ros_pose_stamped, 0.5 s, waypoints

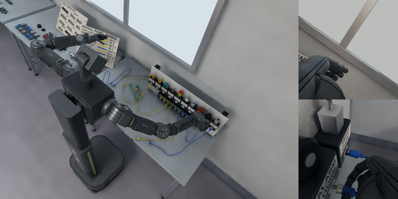R 606 -589 139, 53 29 -80, -5 -93 -37, 4, tips 13 26 90, 17 47 92, 5 38 52, -9 35 47, -18 35 43. L 507 402 386, 55 -79 -26, -82 -57 0, 81, tips 13 10 103, 18 -89 104, 3 -90 105, -11 -90 102, -24 -88 86. Base. Camera -327 -655 1390, 52 32 -79, 66 -74 13
right_pose: {position: {x: 0.6065, y: -0.5890, z: 0.1386}, orientation: {x: -0.945, y: 0.078, z: -0.266, w: 0.175}}
right_gripper: {position: 0.0037}
right_thumb: {thumb_x: 0.0134, thumb_y: 0.0262, thumb_z: 0.0904}
right_index: {index_x: 0.0168, index_y: 0.0466, index_z: 0.0919}
right_middle: {middle_x: 0.0053, middle_y: 0.0383, middle_z: 0.0523}
right_ring: {ring_x: -0.0087, ring_y: 0.0351, ring_z: 0.0473}
right_little: {little_x: -0.0181, little_y: 0.0348, little_z: 0.0432}
left_pose: {position: {x: 0.5068, y: 0.4017, z: 0.3859}, orientation: {x: 0.704, y: -0.367, z: 0.539, w: 0.282}}
left_gripper: {position: 0.0806}
left_thumb: {thumb_x: 0.0126, thumb_y: 0.0104, thumb_z: 0.1033}
left_index: {index_x: 0.0177, index_y: -0.0891, index_z: 0.1042}
left_middle: {middle_x: 0.0033, middle_y: -0.0896, middle_z: 0.1052}
left_ring: {ring_x: -0.0105, ring_y: -0.0901, ring_z: 0.1021}
left_little: {little_x: -0.0237, little_y: -0.0879, little_z: 0.0857}
base: {forward: 0.0000, left: 0.0000, turn_left: 0.000}

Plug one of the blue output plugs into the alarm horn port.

right_pose: {position: {x: 0.6127, y: -0.5852, z: 0.1431}, orientation: {x: -0.945, y: 0.078, z: -0.266, w: 0.175}}
right_gripper: {position: 0.0000}
right_thumb: {thumb_x: 0.0165, thumb_y: 0.0416, thumb_z: 0.0829}
right_index: {index_x: 0.0189, index_y: 0.0321, index_z: 0.0824}
right_middle: {middle_x: 0.0053, middle_y: 0.0374, middle_z: 0.0532}
right_ring: {ring_x: -0.0086, ring_y: 0.0364, ring_z: 0.0469}
right_little: {little_x: -0.0175, little_y: 0.0339, little_z: 0.0437}
left_pose: {position: {x: 0.5067, y: 0.4017, z: 0.3859}, orientation: {x: 0.704, y: -0.369, z: 0.536, w: 0.285}}
base: {forward: 0.0002, left: -0.0001, turn_left: 0.000}
